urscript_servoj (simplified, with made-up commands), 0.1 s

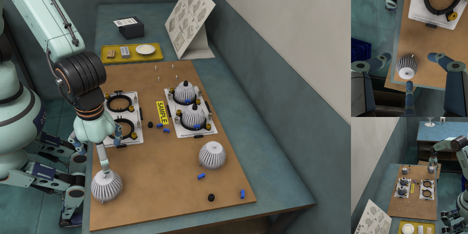R joints 51 22 102 11 50 -38, 296 -373 111, 0 1 -100, 95 -32 0, 88, tips 0 -52 146, 45 26 147, -45 26 146. Torso joints 206. Base. Camera 377 -807 637, 19 70 -69, 98 -22 4
servoj([0.8831, 0.3894, 1.7725, 0.1843, 0.8807, -0.6649])
rq_move(97)
set_thumb([0.000, -0.052, 0.146])
set_index([0.045, 0.026, 0.147])
set_middle([-0.045, 0.026, 0.146])
set_torso([0.206])
set_base([0.000, 0.000, 0.0000])

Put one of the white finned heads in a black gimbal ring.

servoj([0.9115, 0.4324, 1.7026, 0.1840, 0.9115, -0.6453])
rq_move(98)
set_index([0.044, 0.026, 0.147])
set_base([0.000, 0.000, 0.0004])
